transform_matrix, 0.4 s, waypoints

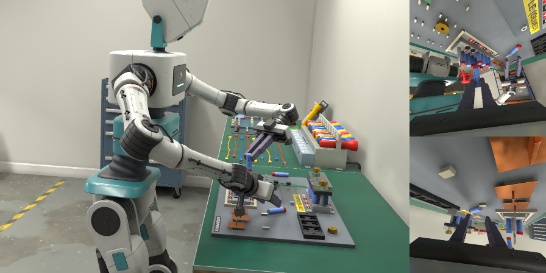R 482 -141 57, 38 79 -48, -90 44 0, 44. L 398 44 153, -48 -71 -52, 82 -57 2, 17. Base. Camera 495 -1704 554, -14 97 -19, 99 16 5
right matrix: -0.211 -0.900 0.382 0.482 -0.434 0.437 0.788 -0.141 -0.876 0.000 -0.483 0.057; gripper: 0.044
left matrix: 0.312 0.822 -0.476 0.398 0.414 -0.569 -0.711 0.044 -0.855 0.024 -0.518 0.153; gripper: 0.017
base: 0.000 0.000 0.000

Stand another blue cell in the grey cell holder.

right matrix: -0.211 -0.900 0.382 0.482 -0.434 0.437 0.788 -0.141 -0.876 0.001 -0.483 0.057
left matrix: 0.205 0.842 -0.500 0.398 0.322 -0.540 -0.777 0.042 -0.924 -0.002 -0.382 0.143; gripper: 0.000
